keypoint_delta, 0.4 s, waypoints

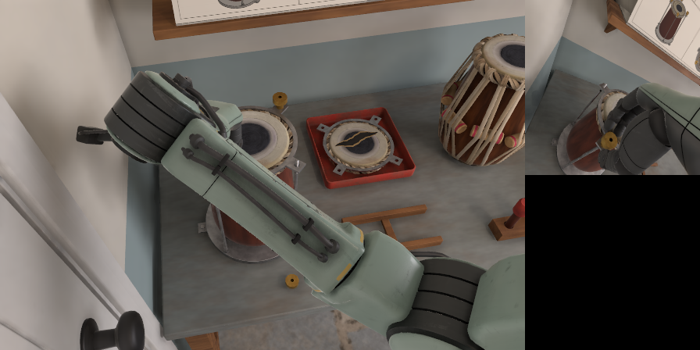R -99 506 406, 0 100 0, 24 0 97, 32, tips 19 30 148, 31 80 150, 8 81 150, -13 50 72. Base. Camera 795, -2 79 61, 100 3 0

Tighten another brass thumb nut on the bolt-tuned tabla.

R500501500522499505476499497t500501500i500500500m500500500r500499507 B500500500
